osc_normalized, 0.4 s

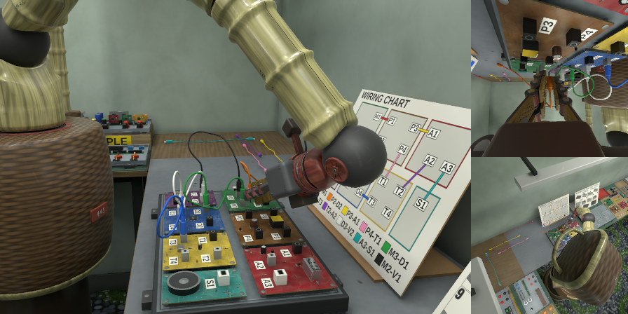R 563 -8 897, -61 63 -48, -71 -70 -2, 11. Base. Camera 711 -701 1160, -25 93 -26, 96 26 1

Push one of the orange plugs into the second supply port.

[0.001, 0.000, -0.011, -0.007, 0.000, 0.000, 0.99, 0.000, 0.000, 0.000]
